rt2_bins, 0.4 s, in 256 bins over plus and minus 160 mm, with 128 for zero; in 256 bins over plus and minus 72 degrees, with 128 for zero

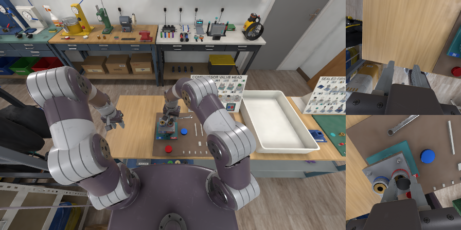R 463 9 171, 0 -1 -100, -22 -97 1, 29. L 387 320 215, 2 0 -100, 4 -100 0, 37. Base. Head 0 55. Camera 14 3 861, 57 0 -82, 0 -100 0

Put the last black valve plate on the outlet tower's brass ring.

0 125 135 120 128 128 129 185 128 128 128 128 128 128 154 128 128 128 128 128
